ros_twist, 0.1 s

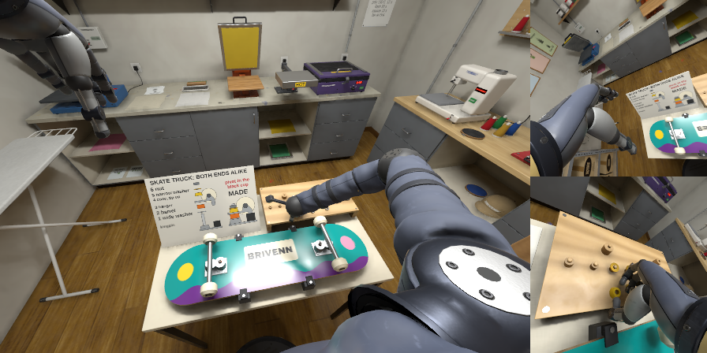R 501 -376 917, 0 0 -100, 68 -74 0, 16, tips 17 25 106, 17 68 108, 6 44 74, -10 40 66, -21 39 60. L 468 48 1504, 0 0 -100, -100 0 0, 96, tips 15 12 123, 21 -106 124, 4 -106 125, -13 -107 122, -28 -104 102. Base. Camera 122 -38 1629, 64 -33 -70, -46 -89 0

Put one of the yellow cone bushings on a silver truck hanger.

right_twist: {linear: {x: -0.001, y: -0.001, z: -0.031}, angular: {x: 0.00, y: 0.00, z: 0.00}}
right_gripper: {position: 0.011}
right_thumb: {thumb_x: 0.000, thumb_y: 0.000, thumb_z: 0.000}
right_index: {index_x: 0.005, index_y: -0.026, index_z: 0.001}
right_middle: {middle_x: 0.000, middle_y: 0.000, middle_z: 0.000}
right_ring: {ring_x: 0.000, ring_y: 0.000, ring_z: 0.000}
right_little: {little_x: 0.000, little_y: 0.000, little_z: 0.000}
left_twist: {linear: {x: 0.000, y: 0.000, z: 0.000}, angular: {x: 0.00, y: 0.00, z: 0.00}}
left_gripper: {position: 0.096}
left_thumb: {thumb_x: 0.000, thumb_y: 0.000, thumb_z: 0.000}
left_index: {index_x: 0.000, index_y: 0.000, index_z: 0.000}
left_middle: {middle_x: 0.000, middle_y: 0.000, middle_z: 0.000}
left_ring: {ring_x: 0.000, ring_y: 0.000, ring_z: 0.000}
left_little: {little_x: 0.000, little_y: 0.000, little_z: 0.000}
cmd_vel: {linear: {x: 0.000, y: 0.000}, angular: {z: 0.00}}
